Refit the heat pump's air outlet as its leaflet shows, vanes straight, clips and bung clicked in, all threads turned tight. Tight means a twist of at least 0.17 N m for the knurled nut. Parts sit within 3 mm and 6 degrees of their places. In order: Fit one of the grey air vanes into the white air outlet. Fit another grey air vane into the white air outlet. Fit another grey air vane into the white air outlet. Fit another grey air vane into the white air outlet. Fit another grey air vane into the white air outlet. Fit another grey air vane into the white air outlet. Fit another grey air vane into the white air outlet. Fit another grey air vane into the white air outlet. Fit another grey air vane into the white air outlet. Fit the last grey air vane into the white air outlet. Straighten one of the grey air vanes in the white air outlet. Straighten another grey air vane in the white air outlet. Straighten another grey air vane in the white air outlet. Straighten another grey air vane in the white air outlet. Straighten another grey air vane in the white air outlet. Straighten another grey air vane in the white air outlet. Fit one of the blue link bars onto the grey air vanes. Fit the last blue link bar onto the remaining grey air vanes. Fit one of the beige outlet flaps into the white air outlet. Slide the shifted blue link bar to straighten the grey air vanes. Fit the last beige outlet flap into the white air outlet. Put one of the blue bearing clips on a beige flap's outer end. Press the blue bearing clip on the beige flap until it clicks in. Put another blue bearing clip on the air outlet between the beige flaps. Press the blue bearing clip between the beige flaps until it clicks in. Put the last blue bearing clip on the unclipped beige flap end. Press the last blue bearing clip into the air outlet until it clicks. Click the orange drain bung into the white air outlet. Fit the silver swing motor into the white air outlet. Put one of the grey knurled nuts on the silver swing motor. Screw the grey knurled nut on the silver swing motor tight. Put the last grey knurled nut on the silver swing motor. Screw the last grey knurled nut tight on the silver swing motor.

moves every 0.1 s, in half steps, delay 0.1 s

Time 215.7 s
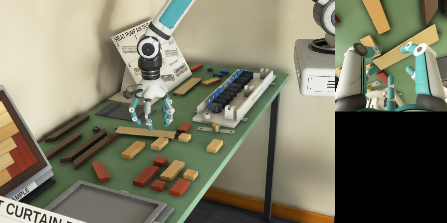C524 R485661588501600501523499597080t500452647i545485647m528539647r471539647l455486647e552522585

R501508502
R502502503
hold
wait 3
R502498503
hold
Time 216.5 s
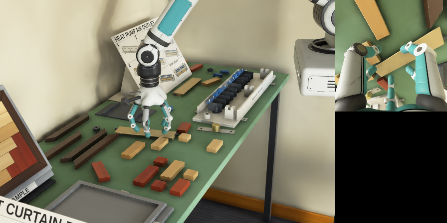C524 R484664587500600500525500597080t500452647i545485647m528539647r471539647l455486647e551524585

R504498503
hold
hold
Rt500507500i506498500m504505500r496505500l494498500
Rt500503502m504505501l494498501
Rt500504502i507498501m504506501r496506501l494498501
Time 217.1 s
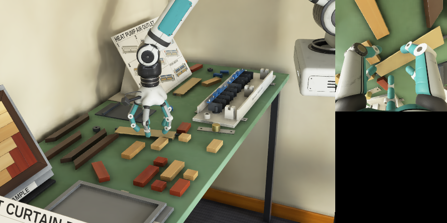C524 R484664587500600500525500597081t500456647i548484647m530541647r470541647l452485647e551524585

Rt500504501i507498500m504506500r496506500l494498500
Rt500507500i507498500m504506500r496506500l494498500
Rt500507500i507498500m504506500r496505500l494498500
Rt500507499i507498500m504506500r496505500l494498500
Rt500508499i507498500r497505500l494498500
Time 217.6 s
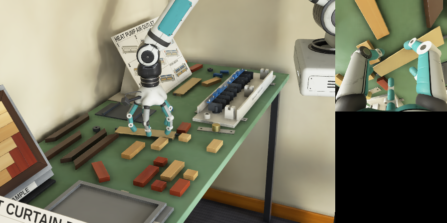C524 R484664587500600500525500597090t500464649i558481647m536549648r464549648l444482648e551524585

Rt500508498i507498499m503504499r497504499l494498499
Rt500507499i507498499r498503499l494498499
Rt500506499i507498499m502502499l494498499
Rl494498500
Ri504499500l494498500
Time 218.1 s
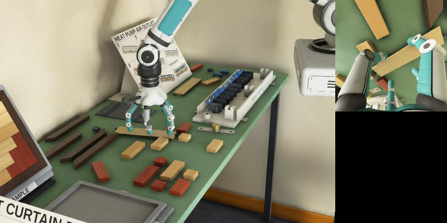C524 R484664587500600500525500597090t500475647i568478647m539554647r461554647l435479647e551524585

hold
Ri502499500l496498499
Ri502499500l496498499
Ri502499500l497499500
Ri502499500
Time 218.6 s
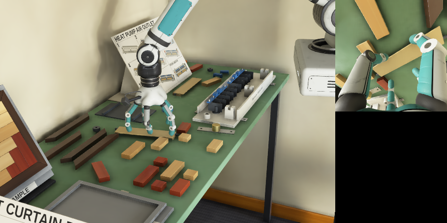C524 R484664587500600500525500597090t500476647i572477647m540554646r461554647l428476646e551524585

Ri502499500l498500500
Rl499500500
Ri501500500
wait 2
R501500502
R504504503
R504512503
R503516501500502500500
R501518502
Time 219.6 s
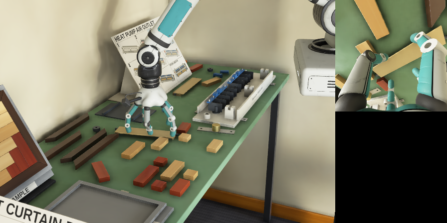C524 R485667587500600500525500597090t500476647i574476647m540554646r461554647l426476647e550526585

R503518501
R503516501
R503510501
hold
hold
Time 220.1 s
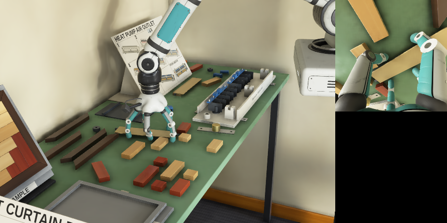C524 R485671587501600500526499597090t500476647i574476647m540554646r461554647l426476647e548528585

hold
Rt500504500m496495500r504494500
hold
Rt500504500m496495500r504495500
Rt500504500m496495500r504495500
Rt500504500m496495500r504495500
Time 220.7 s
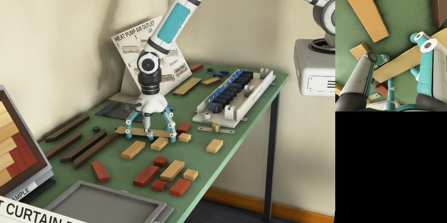C524 R485671587500600500526499597077t500481647i574476647m535549646r465548647l426476647e548528585

Rt500504500m497495500r503495500
Rt500504500m497496500r503496500
Rt500504500
Rt500505499m497496500r503495500
R503500501t500505499r503495500
Rt500505499m497495500r503494499
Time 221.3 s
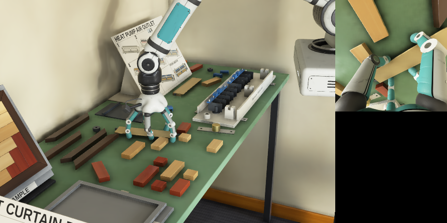C524 R485671587500600500526499597068t500484648i574476647m532545647r468544647l426476647e548528585

hold
R501498502t500505499m498494500
R504492503r502494500
R507482505498498501500
R522458515498490501500
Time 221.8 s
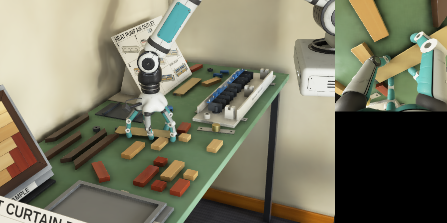C524 R485669588500600500525500597067t500483650i574476647m532544647r468543647l426476647e549527586

R540432530499482498500
R569420549498470497500
R594422564497460495500
R606444574497454495500
R610470578494452494500
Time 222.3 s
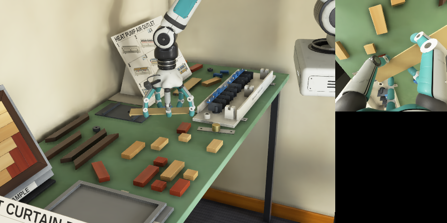C524 R501652599502600499500501600067t500483650i574476647m532543647r468543647l426476647e561512590

R613488579494450494500
R613496579494450494500
R613498579494450494500
R613500579494450494500
R613500579495450496500
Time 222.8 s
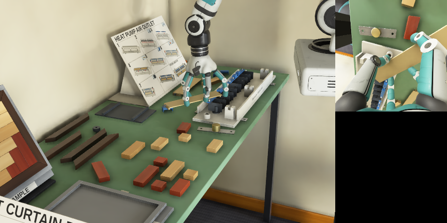C524 R531650620508600495455508589067t500483650i574476647m532543647r468543647l426476647e575502601

R613500579494450497500
R613498579493450495500
R610498578493452495500
R605500572493454495500
R593502563494460497500
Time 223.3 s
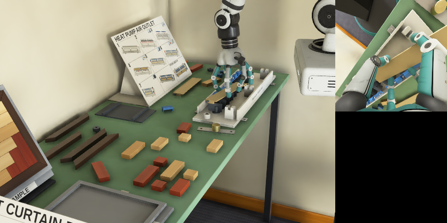C524 R564650642513599493419515556067t500483650i574476647m532543647r468543647l426476647e590498615

R566504543496472497500
R538508527499482498500
R517514513
R505514504
R500508500
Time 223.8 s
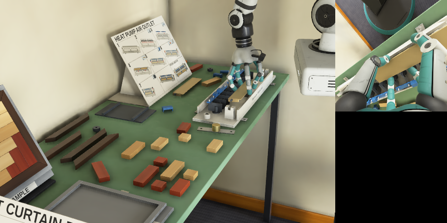C524 R574653648515599492411517543067t500483650i574476647m532543647r468543647l426476647e593499620

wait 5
R502500499
hold
hold
R502498499
hold
R500500500499500498500
R497504499498500497500
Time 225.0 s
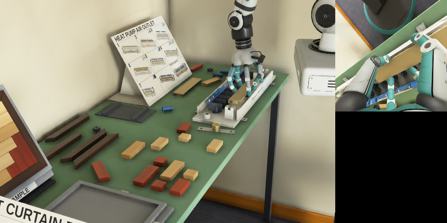C524 R573653648516599493411517543067t500483650i574476647m532543647r468543647l426476647e592500620

R497508499497498495500
R498510501497498495500
R498510501498500497500
R498510501
R500508500
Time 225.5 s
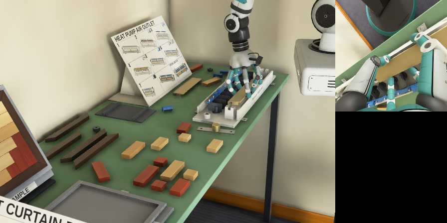C524 R572656649520598491412522542067t500483650i574476647m532543647r468543647l426476647e589503623

R502510499
R502510499
R502510499
R502508499
hold
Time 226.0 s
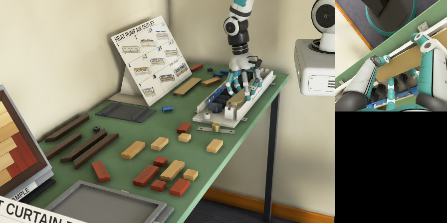C524 R572659648519598491412522542064t500484650i574476647m531542647r469542647l426476647e587504624

Rt500508496m501503500r499502500
Rt500509495m501505500r499505500
Rt500509495r499506500
Rt500497500m505505500r496505500
Rt500497500m507503500r495505500
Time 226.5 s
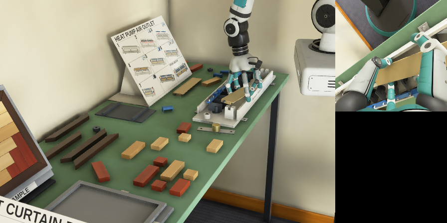C524 R573659648520598491412522542063t500491646i574476647m531546647r469544647l426476647e587504624

Rt500496500m508503500r495504500
Rt500496500m506504500r495505500
Rm503504500r496505500
Rt500496500r497504500
Rt500496500m500503500r498504500
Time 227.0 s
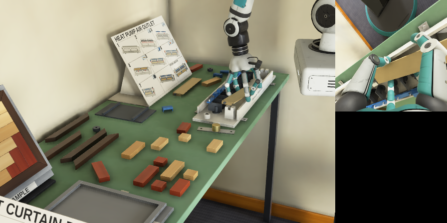C524 R572659649519598491412521542080t500485647i574476647m540552647r462551647l426476647e587504624

hold
Rt500496500
Rt500496500
Rt500495500
Rm500501500
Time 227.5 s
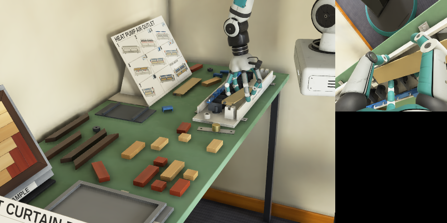C524 R572659649519598491412521542087t500479646i574476647m539554647r461554647l426476647e587504624

hold
R499498498498504501500
R495498496498510501500
R494498494498514505500
R496496493500514512500
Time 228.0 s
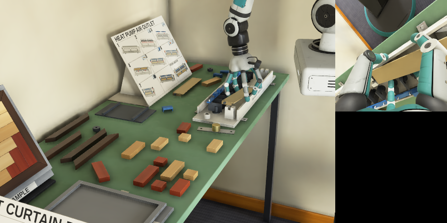C524 R572659648519598489413522545089t500476646i574476647m539554647r460554647l426476647e587504625

R497494490503512517500
R497494486505506520500
R497496486507502521500
R499500489508502518500
R501502493505502513500
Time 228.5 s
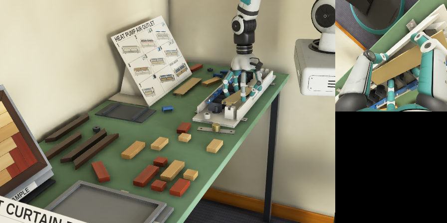C524 R570658645501600492415505553089t500476646i574476647m539554647r461554647l426476647e592501622

hold
R500498500501500502500
hold
hold
R502500499t500504500m496494500r504495500
hold
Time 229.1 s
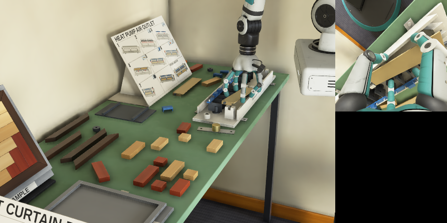C524 R569659645497600494415501553089t500476646i574476647m539554647r460554647l426476647e593500622

Rt500504500r504495500
Rt500504500m496494500r504495500
Rt500504500m496495500r504495500
Rt500504500m496495500r504495500
Rt500505500
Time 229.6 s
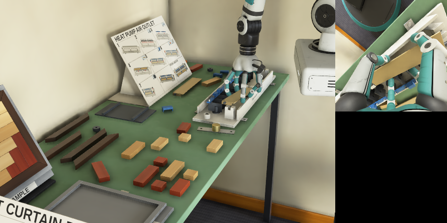C524 R570659645497600494415501553072t500482647i574476647m533545647r467546647l426476647e593500622

Rr503496500
Rt500505499m498496499r503494499
Rt500505499
Rm498495499r502493499
Rt500505499m498494499r501493499
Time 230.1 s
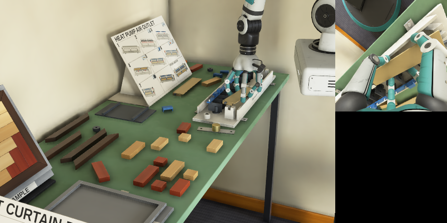C524 R570658645498600494415501553068t500482649i574476647m532544647r468545647l426476647e593500622

R500502500500500500500t500505499
R500498500495498496500t500505499m498495500
R502494499490498490500
R503492498489496488500m500500501r501499500
R506494499490492487500r502499501
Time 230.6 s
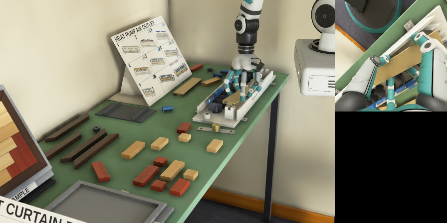C524 R569657645503599489415508552067t500483650i574476647m531543647r468544646l426476647e592501622

R508496498493490488500m499499500r503498501
R510496497493488488500t500502500m499497499
R511498499494490490500m500494499r503495500
R510500497496494493500m500491500
R509500495
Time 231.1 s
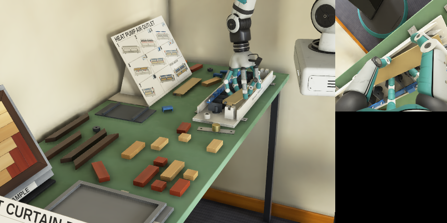C524 R570657645513598484412519544068t500488649i574476647m532549647r469545647l426476647e590502623

hold
R510500494499498498500
hold
hold
Rt500497500m504505500r496505500
hold
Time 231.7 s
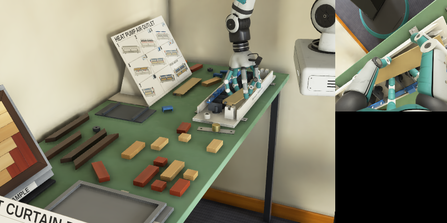C524 R571656646514598484412519543069t500488649i574476647m533550647r469546647l426476647e590502623

Rt500497500m504505500r496505500
R503500496t500497500m506504500r495505500
Rt500497500m506501500r494504500
Rt500497500m504498500r495505500
Rt500497500m499497500r498503500
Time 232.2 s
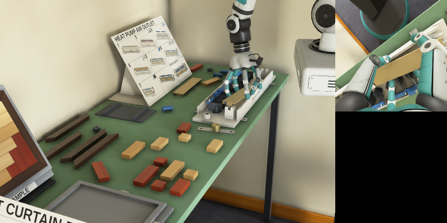C524 R571657645514598484412520543088t500483649i574476647m541557647r461555647l426476647e590502623

Rt500497499m495496500r501501500
Rt500497499m493496500
Rt500497499m493497500r501499500
Rt500497499m494497500
Rt500497499m497498501
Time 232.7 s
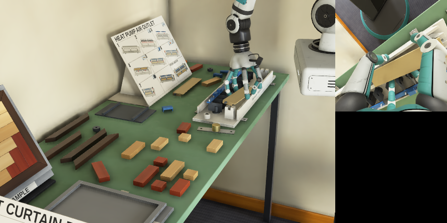C524 R571657645515598484412520543086t500478647i574476647m533554647r462556647l426476647e590502623

Rm501498501
Rm505498501
R500500500500504500500t500499500m506501500
R495500498500510500500m507502499
R489500497501512502500m503502499
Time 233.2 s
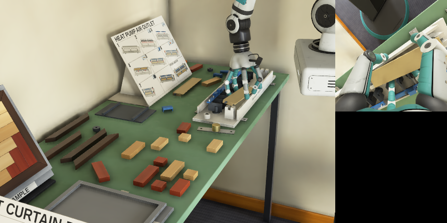C524 R571657645514598483413520546089t500476647i574476647m538554648r462556647l426476647e589503624

R488498491504512507500m499501500
R486498480510508513500m499500500r499499500
R482498464515500522500r499499499
R477500455515498523500
R476502454513502518500m501500499
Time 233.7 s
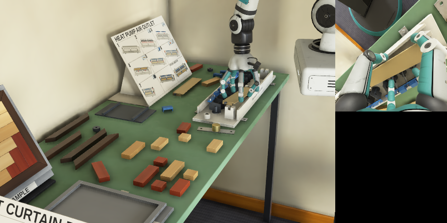C524 R565657638500600492414504551090t500476647i574476647m539555647r461555647l426476647e590499618

R480502461509504511500r499500500
R489502476
R496502489
R500500496
hold
